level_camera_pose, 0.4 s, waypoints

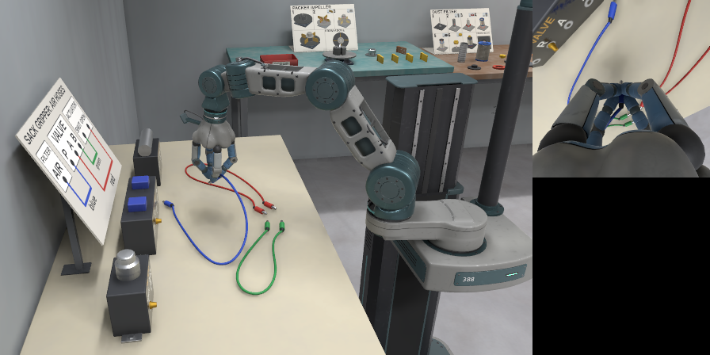R -149 610 1244, -10 99 6, 95 8 29, 7, tips 0 -8 156, 9 0 157, 0 18 156, -18 0 156. Base. Camera 747, 0 45 89, 100 0 0
R463653561490599506595508529007t500500500i500500500m500500500r500500500 B500500500

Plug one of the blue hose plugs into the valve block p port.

R466655538478598499567516572000t500518489i472500479m500474484r526500484
